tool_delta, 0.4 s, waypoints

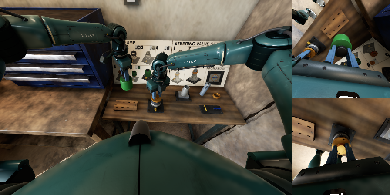R 60 428 362, 0 100 0, 88 0 48, 25. L -115 344 430, 0 100 0, -54 0 84, 33. Base. Head -3 51. Camera 530, 0 78 63, 100 0 0

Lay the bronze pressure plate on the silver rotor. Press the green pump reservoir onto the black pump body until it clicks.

R500500504500500500491 L500500499500500500491
